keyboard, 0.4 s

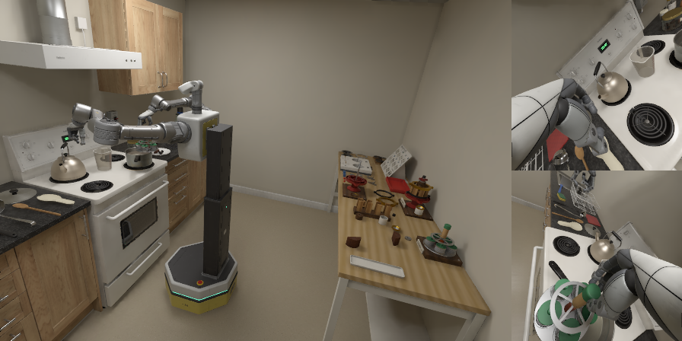R -771 545 1978, 0 100 0, -81 0 -58, 21, tips 15 29 134, 28 68 135, 7 65 135, -11 46 60. L -967 531 1506, 0 100 0, 84 0 -55, 17, tips 16 -28 122, 18 -74 124, 7 -47 80, -11 -44 71. Base. Camera 1772, 3 37 93, 100 -9 0

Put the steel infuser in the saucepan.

R> x15 B 17 -2 0.0
